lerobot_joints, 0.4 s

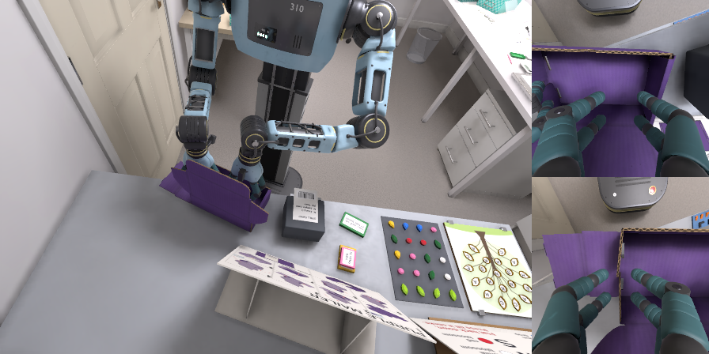R joints 14 1 -22 96 6 -108 -62, 440 -114 844, 1 0 -100, 8 100 0, 28, tips 18 -23 131, 19 22 131, -19 22 130, -19 -21 131. L joints 47 21 -70 97 41 -91 -29, 452 35 874, 18 -1 -98, 8 100 0, 41, tips 19 29 131, 19 -28 131, -19 -28 131, -19 27 131. Torso joints 768. Base. Camera 880 176 1582, -58 -11 -81, -32 94 10
{"right_j1.pos": 14.0, "right_j2.pos": 1.1, "right_j3.pos": -22.4, "right_j4.pos": 95.9, "right_j5.pos": 6.4, "right_j6.pos": -107.7, "right_j7.pos": -61.5, "right_grip.pos": 25, "right_thumb_x.pos": 18.2, "right_thumb_y.pos": -22.8, "right_thumb_z.pos": 130.8, "right_index_x.pos": 18.6, "right_index_y.pos": 21.8, "right_index_z.pos": 130.6, "right_middle_x.pos": -18.6, "right_middle_y.pos": 22.4, "right_middle_z.pos": 130.3, "right_ring_x.pos": -18.6, "right_ring_y.pos": -21.3, "right_ring_z.pos": 130.8, "left_j1.pos": 46.6, "left_j2.pos": 20.8, "left_j3.pos": -69.8, "left_j4.pos": 96.7, "left_j5.pos": 41.2, "left_j6.pos": -90.7, "left_j7.pos": -28.7, "left_grip.pos": 36, "left_thumb_x.pos": 19.0, "left_thumb_y.pos": 29.2, "left_thumb_z.pos": 131.2, "left_index_x.pos": 18.6, "left_index_y.pos": -27.7, "left_index_z.pos": 131.1, "left_middle_x.pos": -18.6, "left_middle_y.pos": -28.1, "left_middle_z.pos": 131.2, "left_ring_x.pos": -18.6, "left_ring_y.pos": 27.5, "left_ring_z.pos": 131.2, "t1.pos": 767.5, "forward.pos": 0.0, "left.pos": 0.0, "turn_left.pos": 0.0}

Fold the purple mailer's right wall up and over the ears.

{"right_j1.pos": 10.4, "right_j2.pos": 5.0, "right_j3.pos": -20.8, "right_j4.pos": 107.4, "right_j5.pos": 6.7, "right_j6.pos": -110.9, "right_j7.pos": -61.8, "right_grip.pos": 41, "right_thumb_x.pos": 18.2, "right_thumb_y.pos": -31.9, "right_thumb_z.pos": 130.8, "right_index_x.pos": 18.6, "right_index_y.pos": 32.4, "right_index_z.pos": 130.6, "right_middle_x.pos": -18.6, "right_middle_y.pos": 32.0, "right_middle_z.pos": 130.7, "right_ring_x.pos": -18.6, "right_ring_y.pos": -32.4, "right_ring_z.pos": 130.9, "left_j1.pos": 46.2, "left_j2.pos": 14.0, "left_j3.pos": -72.0, "left_j4.pos": 81.0, "left_j5.pos": 39.0, "left_j6.pos": -82.1, "left_j7.pos": -33.2, "left_grip.pos": 36, "left_thumb_x.pos": 18.9, "left_thumb_y.pos": 28.9, "left_thumb_z.pos": 131.2, "left_index_x.pos": 18.6, "left_index_y.pos": -27.6, "left_index_z.pos": 131.1, "left_middle_x.pos": -18.6, "left_middle_y.pos": -28.3, "left_middle_z.pos": 131.2, "left_ring_x.pos": -18.6, "left_ring_y.pos": 27.9, "left_ring_z.pos": 131.1, "t1.pos": 767.6, "forward.pos": -0.1, "left.pos": 0.1, "turn_left.pos": 0.0}
